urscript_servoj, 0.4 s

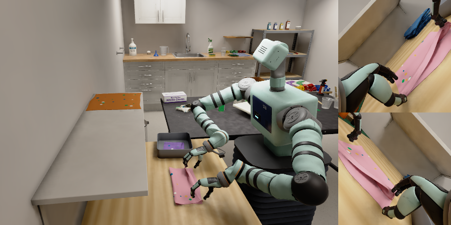R joints 72 29 -90 116 41 -113 140, 451 10 810, 34 3 -94, 93 10 34, 39, tips 13 13 104, 17 65 105, 3 65 105. L joints 51 74 -78 132 14 -74 119, 457 223 809, 33 -3 -94, -94 10 -34, 40, tips 13 -13 105, 18 -65 106, 3 -66 105. Torso joints 210. Base. Camera 673 964 1504, -11 -92 -38, -99 11 0
servoj([1.2560, 0.5019, -1.5644, 2.0187, 0.7073, -1.9785, 2.4473]) # right
rq_move(130) # right
set_thumb([0.013, 0.013, 0.104]) # right
set_index([0.017, 0.065, 0.105]) # right
set_middle([0.003, 0.065, 0.105]) # right
servoj([0.8950, 1.2858, -1.3695, 2.2958, 0.2391, -1.2833, 2.0701]) # left
rq_move(129) # left
set_thumb([0.013, -0.013, 0.105]) # left
set_index([0.018, -0.065, 0.106]) # left
set_middle([0.003, -0.066, 0.105]) # left
set_torso([0.210])
set_base([0.000, 0.000, 0.0000])

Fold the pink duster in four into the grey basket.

servoj([1.2674, 0.5214, -1.5321, 2.0693, 0.7629, -1.9936, 2.4217]) # right
rq_move(128) # right
set_index([0.017, 0.066, 0.105]) # right
set_middle([0.003, 0.066, 0.105]) # right
servoj([0.9231, 1.3251, -1.3636, 2.3433, 0.3000, -1.2700, 2.0299]) # left
set_thumb([0.013, -0.012, 0.104]) # left
